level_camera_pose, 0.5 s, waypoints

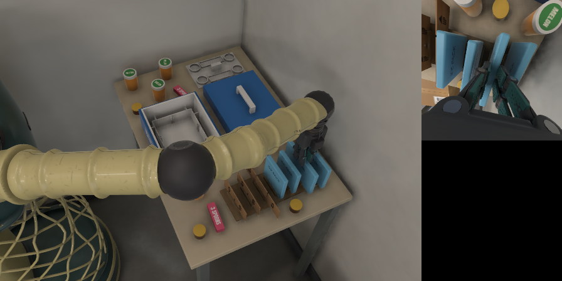R 295 1040 734, 1 100 0, 90 -1 43, 16. Base. Camera 1161, 0 79 61, 100 0 0
R574760434501600500590499543016 B500500500

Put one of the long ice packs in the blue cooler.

R571734435501600500590499543000
